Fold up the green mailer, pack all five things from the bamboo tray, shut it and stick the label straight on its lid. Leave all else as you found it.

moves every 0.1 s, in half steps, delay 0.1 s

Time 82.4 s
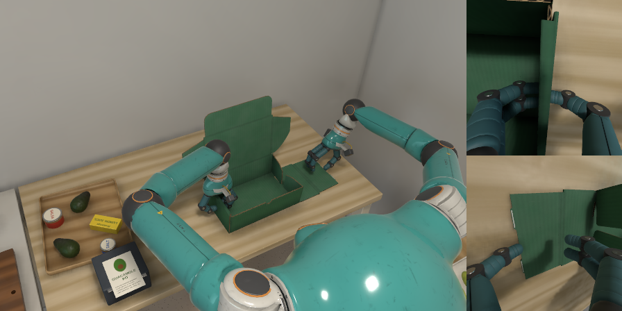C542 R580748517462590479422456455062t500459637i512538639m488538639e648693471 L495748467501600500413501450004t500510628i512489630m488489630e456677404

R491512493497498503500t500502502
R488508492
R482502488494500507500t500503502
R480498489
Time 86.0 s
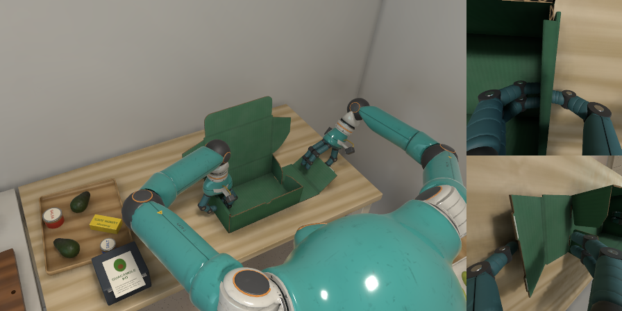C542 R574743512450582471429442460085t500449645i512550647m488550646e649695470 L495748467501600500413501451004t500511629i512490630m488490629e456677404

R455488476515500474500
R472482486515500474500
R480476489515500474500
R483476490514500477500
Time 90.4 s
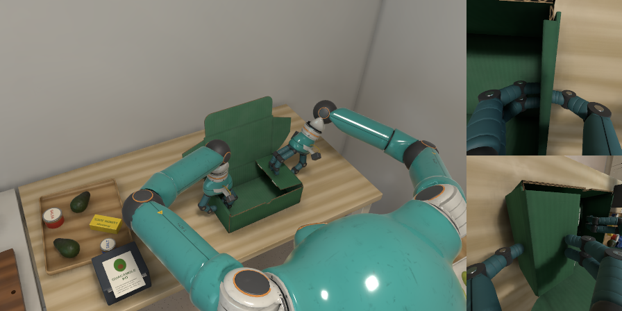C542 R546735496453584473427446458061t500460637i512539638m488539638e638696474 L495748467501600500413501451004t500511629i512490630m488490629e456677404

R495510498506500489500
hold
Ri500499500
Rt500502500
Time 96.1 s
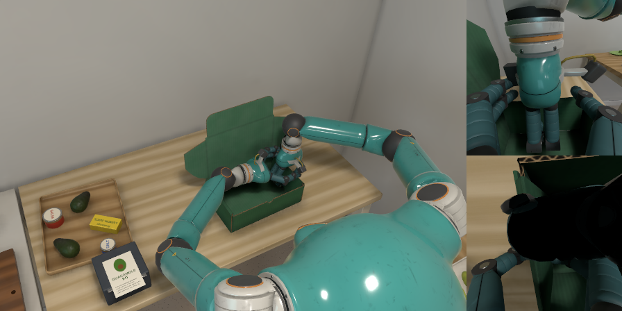C542 R551748499500600500413500452014t500483628i512514631m488514628e622691479 L549726497586517548547512412085t500551646i512450647m488450646e471714399

hold
Rt500514494i500481488m500491495
hold
Rt500514494i500480487m500490495
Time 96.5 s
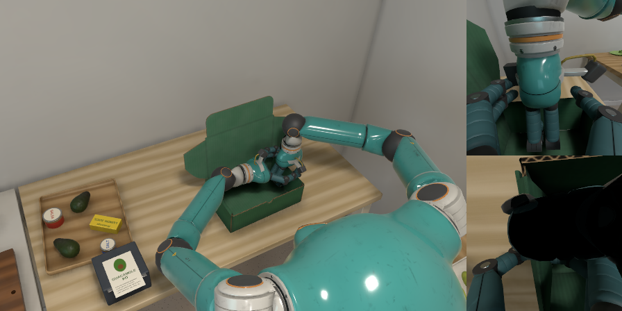C542 R551748499500600500413500451011t500485628i512513631m488513628e622691479 L549726497586517548547512412085t500551646i512450647m488450646e471714399

hold
Rt500514493i500479485m500489494
hold
L500502500
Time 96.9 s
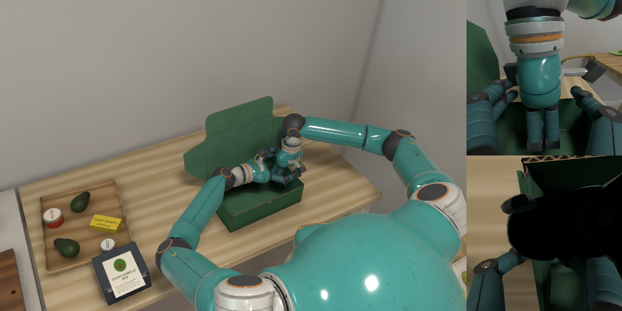C542 R551748499500600500413500451010t500485628i512512631m488512629e622691479 L549726497586517548547512412085t500551646i512450647m488450646e471714399

Rt500515493i500479484 L498512501
L498522501500498500500
L498526501
L500526500
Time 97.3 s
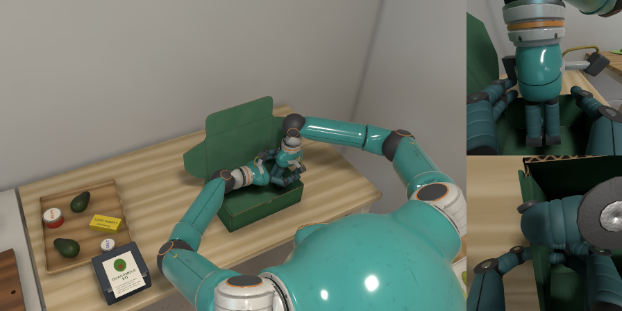C542 R551748499500600500413500451009t500486628i512511631m488512629e622691479 L548729497586517549547512413085t500551646i512450647m488450646e472715399

L497528499
L495538498499500503500
Rt500516493i500479483m500489494 L495542498
Rt500511496i500485490m500493497 L492544497t500501500
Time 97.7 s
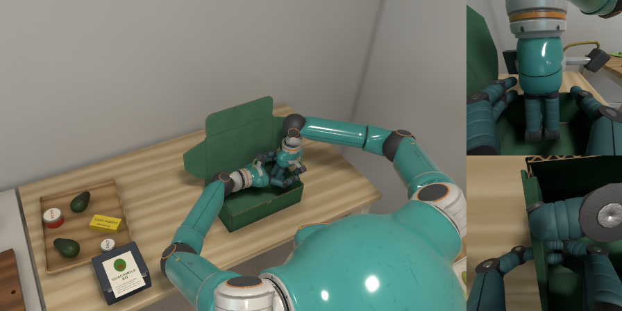C542 R551748499500600500412500452004t500487627i512508630m488509628e622690479 L548730497586515548548509412084t500551646i512450647m488449646e474717398

Rt500503499i500496497m500498499 L489548496
Rt500499500i500501500m500501500 L489550496
Rt500497500i500503500m500503500 L488550497t500503500
Rt500497500m500503499 Lm500502501
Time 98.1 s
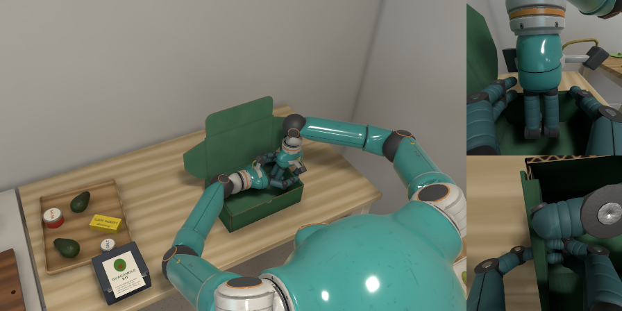C542 R551748499500600500412500452007t500486628i512509631m488510629e622691479 L548731496587513548547510412084t500550646i512450647m488448646e475718398

L488548498
Rm500501500 Lt500504499
Lm500503500
Lt500505499
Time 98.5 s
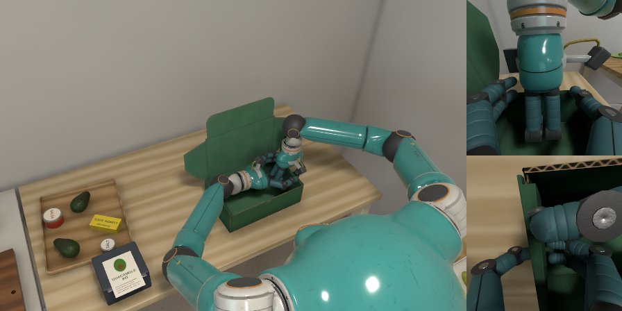C542 R551748498500600500413500452012t500483628i512511631m488513628e622691479 L548731496586513549548510413084t500550646i512450647m488448647e475719397

hold
hold
R499498507t500501500
R499496509 Lt500505500
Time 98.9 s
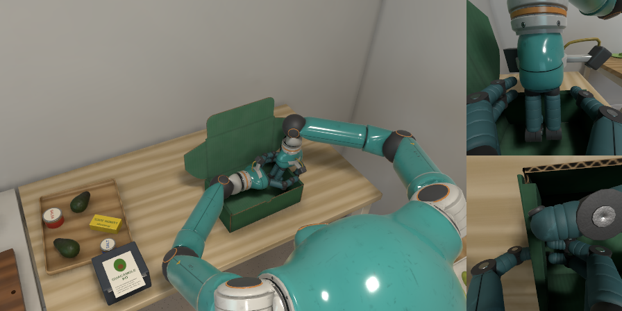C542 R551748498500600500413500451012t500483628i512511631m488513628e622691479 L548731497586513549548510413084t500551645i512450647m488449647e475719397

Lm500503500
hold
L489548496
Lt500505500
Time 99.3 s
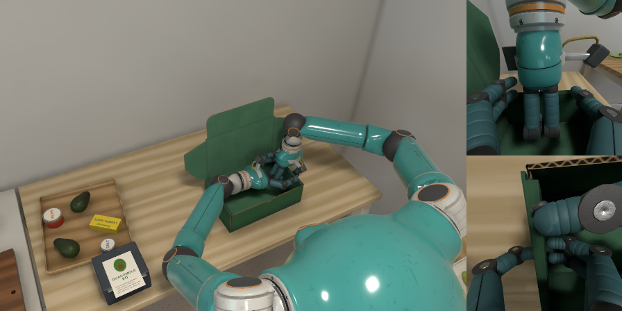C542 R551748499500600500413500452011t500484628i512511631m488513628e622690479 L548731497586513549548510413085t500551645i512450647m488449646e475719398

Rt500505502i500495500m500498503 L489532496
L494496496t500506500
Rt500500501i500495499m500497501 L489470490e458466499
Ri500500499m500495500 L472460471
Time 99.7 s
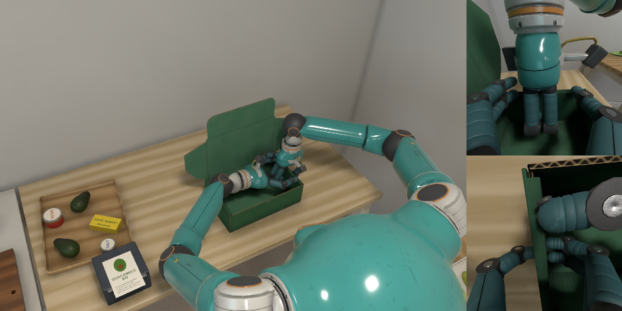C542 R551748499500600500413500452007t500487630i512509632m488511631e622691479 L547731496586517549548510413087t500554646i512450647m488451646e473718397

Rm500495500 L453468451t500498500m500499500
Rt500501500i500499499m500500499 L435482436t500496500
R495504493t500508496i500494497m500496497 L427480431m500498500
R482504479t500515491i500488494m500491494 L422482429e437490425
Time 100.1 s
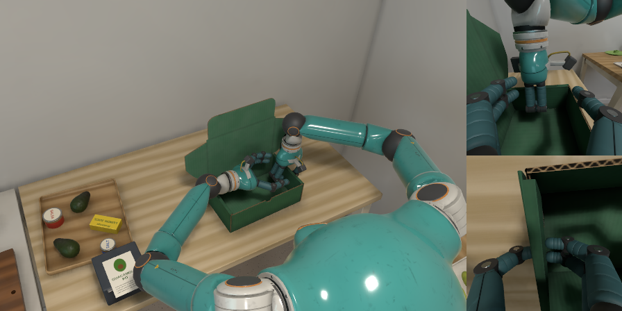C542 R550747499500600500413500452006t500485630i512508630m488509630e622690479 L534723483585518549548512413086t500553646i512450647m488450647e456713386

R472504464t500520486i500484490m500485490 L421484432500502500500t500499500e444488426
R465502459500502500500 L417484434501504502500e449486428
R467502458i500483490 L416488436502510510500e456478438
R468502461m500485491 L415486439506520524500e457458455
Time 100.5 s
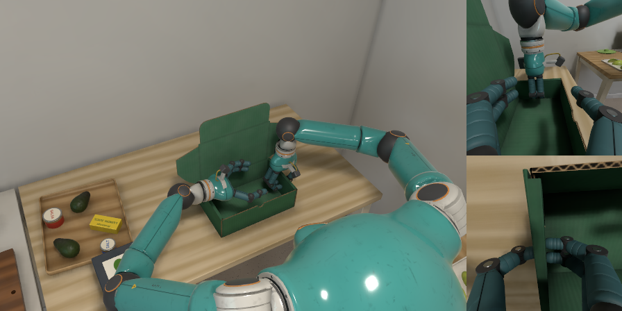C542 R544748492500600500412500452004t500487629i512508630m488508630e618691479 L519719470586519548546513412085t500552645i512450647m488450647e447711374

R473502468 L416482441508528534500e459442472
R481504476499502498500 L416484441507532536500e465438480
R489504485 L415484439507532536500e471438482
R495502493500500500500 L417482438508532538500
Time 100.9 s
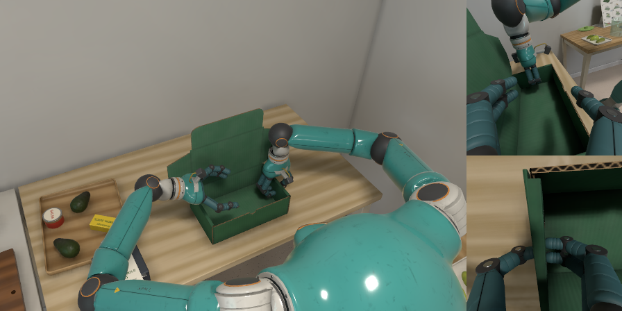C542 R539747486500600500412500453004t500487629i512508631m488508630e613693478 L501716457587538532523526406085t500552645i512450647m488450647e438700366

R499504498 L417484440508532538500
L417484440508532538500
L417482440508532538500
L417482438508532538500
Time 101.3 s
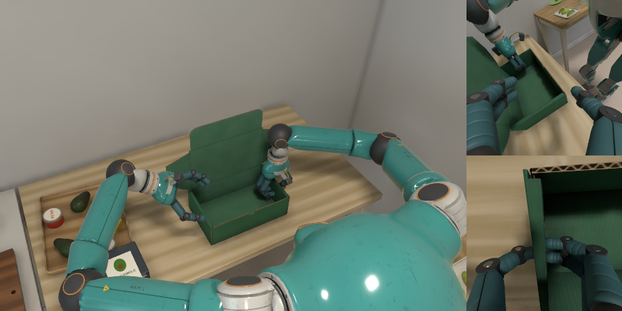C542 R539748486500600500412500453004t500487629i512508631m488508630e613693478 L483712443579560516493535407085t500552645i512450647m488450647e433688361

L420484436506532539500e487446475
L424486435506532539500e488446468
L424488430508532538500
L425490428508532538500
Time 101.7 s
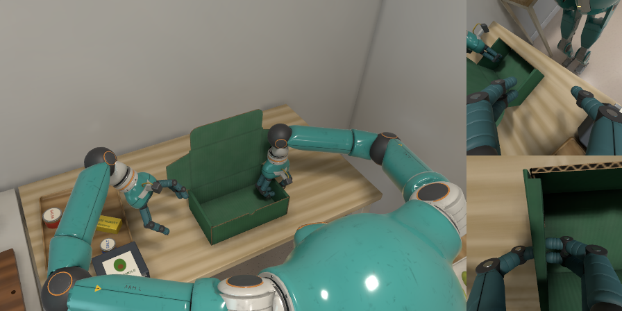C542 R539748486500600500412500453004t500487629i512508631m488508630e613693478 L465709429561579504462533414085t500552645i512450647m488450647e430676355

L429490426508530538500
L431490425508530538500
L428490424508532538500
L428490424508532538500
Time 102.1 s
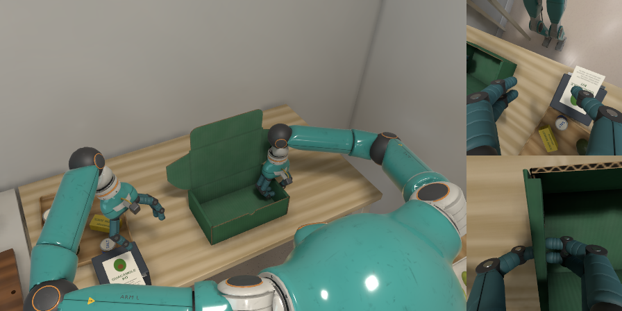C542 R539748486500600500412500453004t500487629i512508631m488508630e613693478 L449707413536593498435524428085t500552645i512450647m488450647e429667343

L431490425507530536500
L435490430506528534500
L443492438505524533500
L454494450505520526500
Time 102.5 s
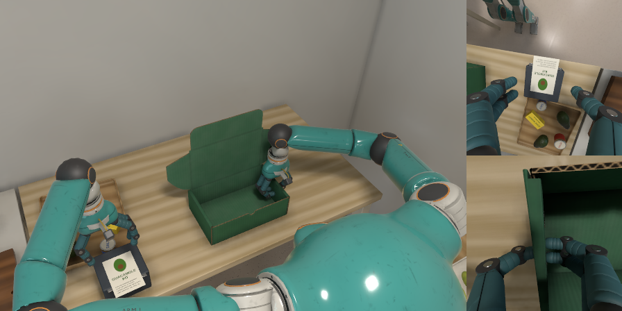C542 R539748486500600500412500453004t500487629i512508631m488508630e613693478 L434705398510599498417508445085t500552645i512450647m488450647e432656327

L470496465503514516500
L485498485
L497500497501502502500
L500502500
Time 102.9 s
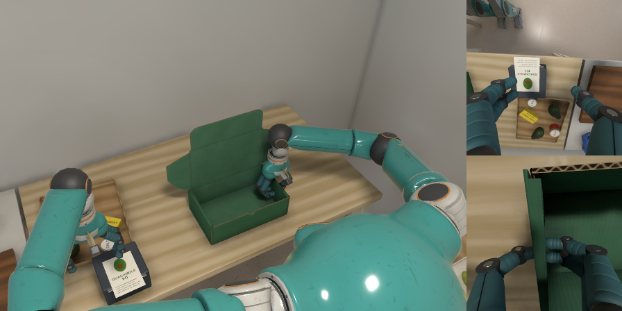C542 R539748486500600500412500453004t500487629i512508631m488508630e613693478 L428704392500600500412500452085t500552645i512450647m488450647e437647318

hold
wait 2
R501502497
R502502495
hold
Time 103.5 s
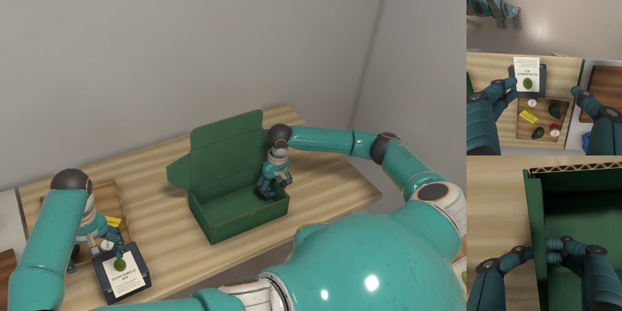C542 R539748486500600500412500453004t500487629i512508631m488508630e613693478 L428704392500600500412500453085t500552645i512450647m488450647e437646318

hold
R500502500
hold
B501502498
Ri500483489 B504507492
B508514484
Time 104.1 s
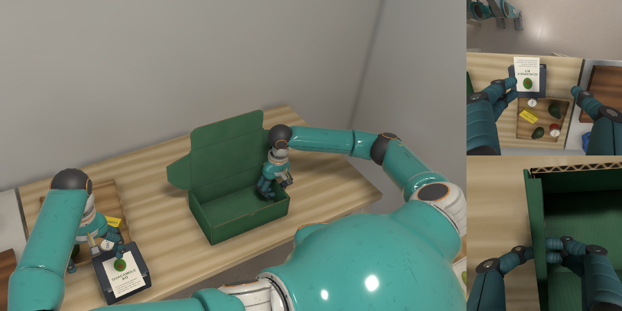C542 R539748485500600500412500453004t500487629i512508631m488508630e613693478 L428704392500600500412500453085t500552645i512450647m488450647e437646318

B513522476
B516528470
B518531466
B519532465
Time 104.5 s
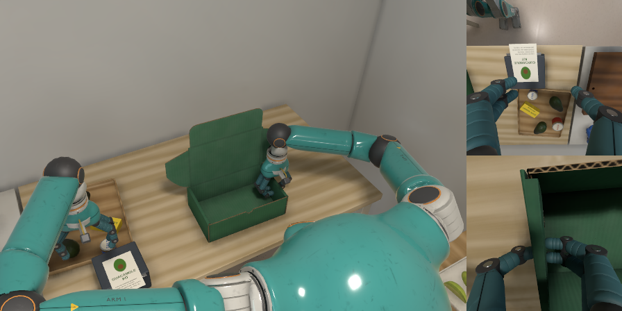C542 R538748487500600500409500459004t500487629i512508630m488508630e611693475 L421704401500600500409500458085t500552645i512450647m488450647e425646327

B519531466
B517528468
B514524473
B510518480
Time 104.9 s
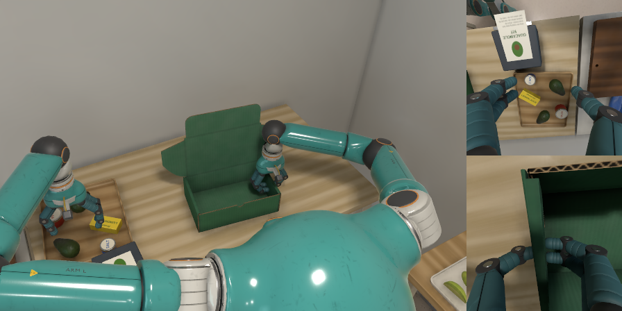C542 R535748491500600500405500468004t500487629i512508630m488508630e607693471 L409704417500600500405500468085t500552645i512450647m488450647e406646343

B506510488
hold
hold
hold
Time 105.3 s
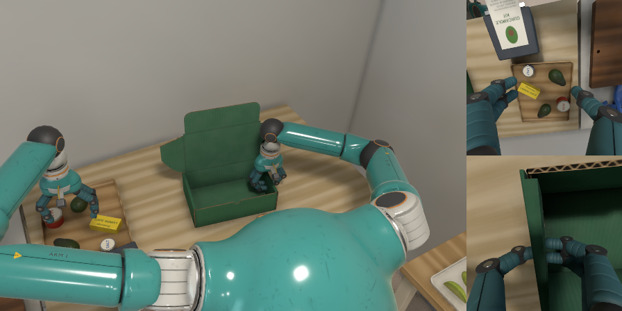C542 R534748492500600500404500472004t500487629i512508630m488508630e605693470 L406704424500600500404500472085t500552645i512450647m488450647e400646349

hold
hold
hold
hold
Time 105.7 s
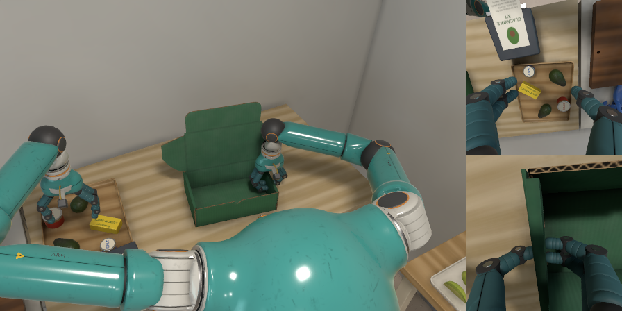C542 R535748492500600500404500472004t500487629i512508630m488508630e606693470 L406704423500600500404500472085t500552645i512450647m488450647e400646349

R500500500t500512493i500489494m500491495
Rt500502499i500498499m500498499
Rt500499500i500501500m500501500
Rt500497500i500503500m500503500
Rt500497500i500504500m500504500
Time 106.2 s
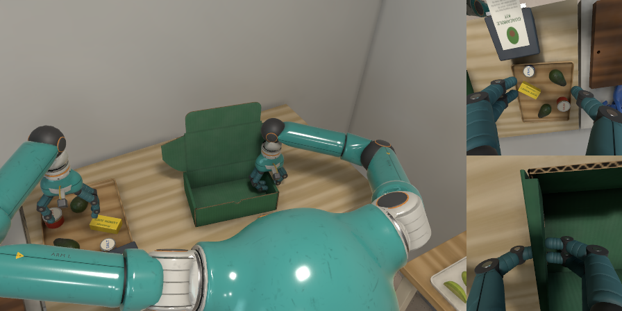C542 R535748492500600500404500472007t500485630i512509631m488509631e605693470 L406704423500600500404500472085t500552645i512450647m488450647e400646349

Rt500494500i500508500m500508500
Rt500487500i500516500m500515500
Rt500487501i500516500m500515500
Rt500492501
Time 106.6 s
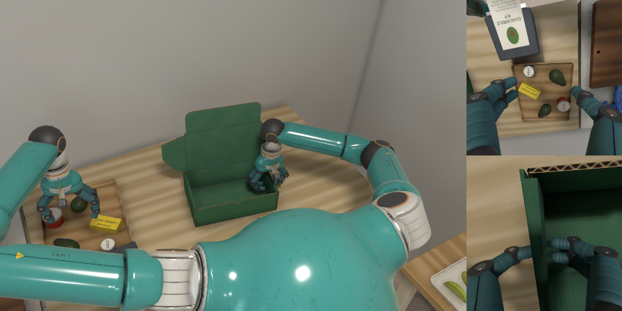C542 R535748492500600500404500472027t500476630i512520631m488520631e605693470 L406704423500600500404500472085t500552645i512450647m488450647e400646349

hold
R500488500
R500458500t500501499
R501430502498502501500
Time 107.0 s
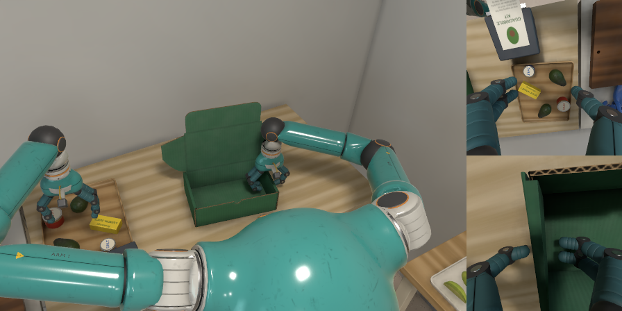C542 R535744492500600500404500472040t500470631i512528631m488528631e605691470 L406704424500600500404500472085t500552645i512450647m488450647e400646349

R499414503494504502500
R502416504488510507500
R504432505475520513500
R508450503464530518500
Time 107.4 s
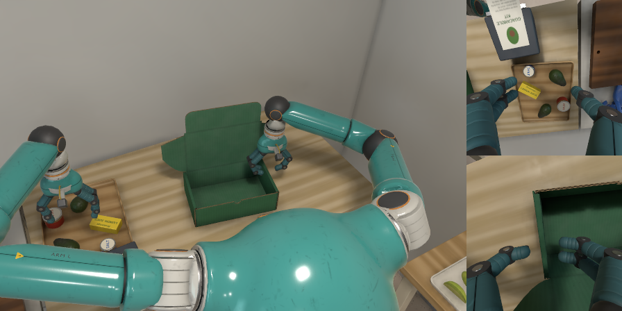C542 R535729493496600494403495478040t500471630i512528631m488528631e606685472 L406704423500600500404500472085t500552645i512450647m488450647e400646349

R511456504461532521500
R515456504463532520500
R519458505463534520500
R521460504461534521500
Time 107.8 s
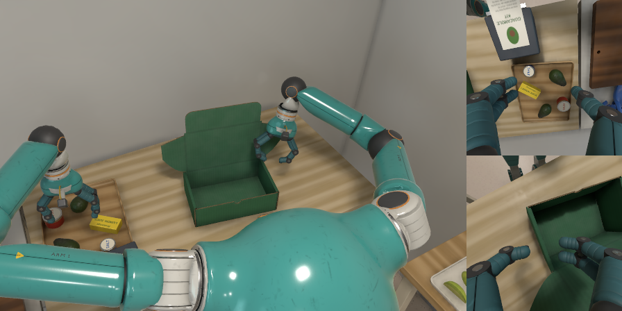C542 R537718493477593470403478505040t500471630i512528631m488528631e609685471 L406704424500600500404500472085t500552645i512450647m488450647e400646349

R524462505461532521500
R527464506462532518500
R530464504462532518500
R530466504463532520500
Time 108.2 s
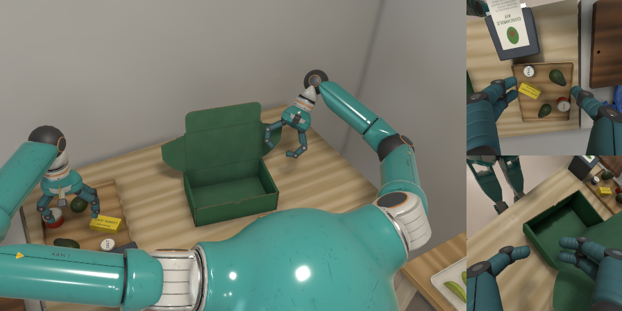C542 R541710494455577455412470536040t500471630i512528631m488528631e616687469 L406704424500600500404500472085t500552645i512450647m488450647e400646349

R531466502461532521500
R531466502461534521500e548514475
R529466503463534520500
R529466503463532520500
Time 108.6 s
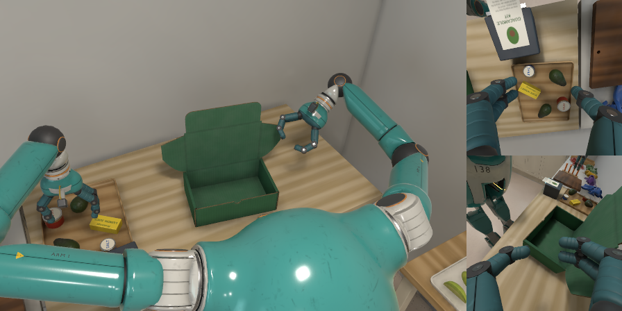C542 R548702494432554450429471565040t500471630i512528631m488528631e625690464 L406704424500600500404500472085t500552645i512450647m488450647e400646349

R531468502461532521500
R531468502461532521500
R530466500463532520500
R530466500463532520500
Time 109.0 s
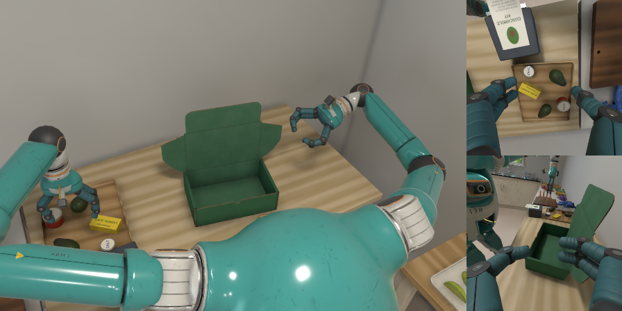C542 R554693494413526459454485588040t500471630i512528631m488528631e638696454 L406704424500600500404500472085t500552645i512450647m488450647e400646349

R529468501463532520500
R524474500470526517500e529532457
R513486499484514509500e511526476
hold
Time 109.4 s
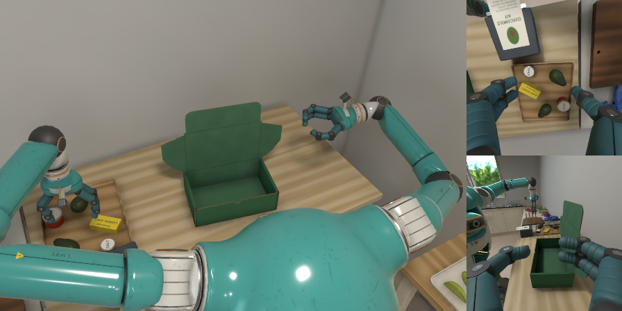C542 R559687495405509471471500596040t500471630i512528631m488528631e645700446 L406704423500600500404500472085t500552645i512450647m488450647e400646349

hold
hold
Rt500499501i500501501m500501501
Rt500491508i500509508m500509508
Rt500476516i500524516m500525516
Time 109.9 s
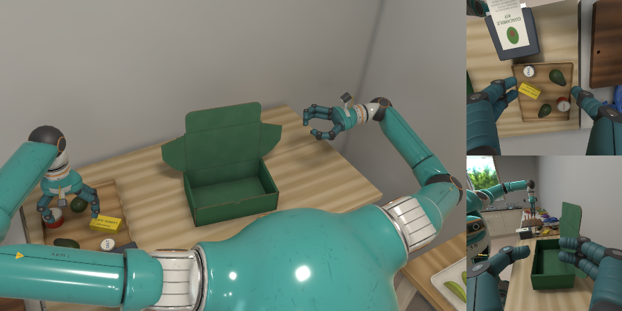C542 R559687495404509472472500596041t500470631i512529632m488528632e645701446 L406704423500600500404500472085t500552645i512450647m488450647e400646349

Rt500462514i500537514m500537514
Rt500465507i500531508m500531508
Rt500478500
Rt500490499i500510499m500510499
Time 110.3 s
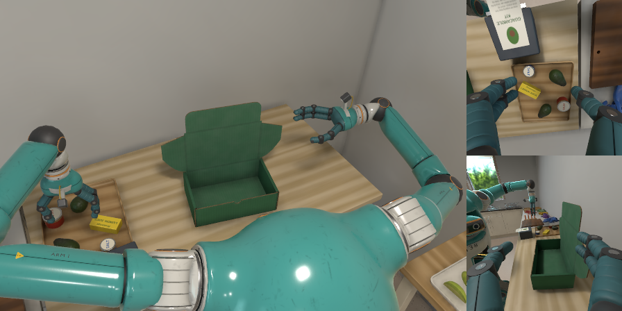C542 R559687495405509472472500596112t500435647i512564648m488564648e645701446 L406704424500600500404500472085t500552645i512450647m488450647e400646349

Ri500505499
hold
Li500499500m500499500
Lt500505501i500494501m500494501
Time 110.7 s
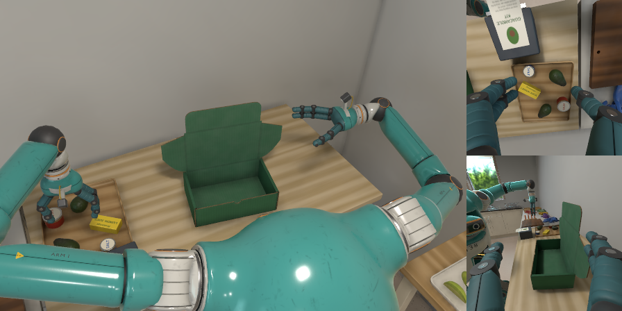C542 R559687495405509472472500596126t500424646i512574647m488573647e645701446 L406704424500600500404500472085t500552645i512450647m488450647e400646349

Lt500514502i500486502m500486502
Lt500517501i500482500m500482500
Lt500515500i500485499m500483499
Lt500509499i500490499
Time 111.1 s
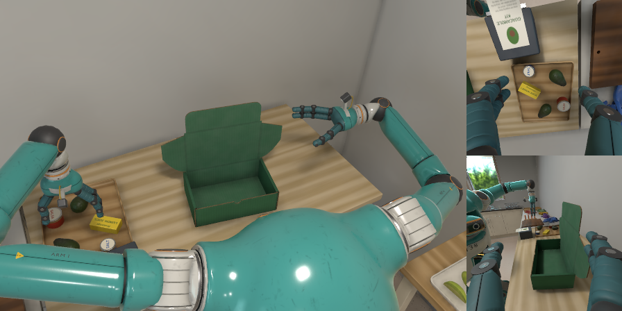C542 R559687495405509472472500596126t500424646i512574647m488574647e645701446 L406704423500600500404500472117t500567647i512434648m488434648e400646349

Lt500506498
Lt500503499
hold
Rt500507500i500494500m500494500 L497504508500502500500t500493500i500507500m500507500
